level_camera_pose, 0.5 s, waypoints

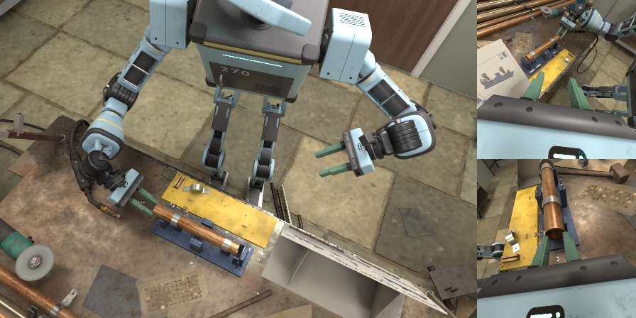R -185 1070 473, 77 52 -37, -43 0 -90, 26. L 286 830 506, -83 56 -6, -8 -1 100, 47. Base. Camera 1148, 7 85 52, 100 -8 0
R454767368577552463457500410026 L572707377417556494492499600047 B500500500

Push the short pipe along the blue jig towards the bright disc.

R457768367577552463457500410026
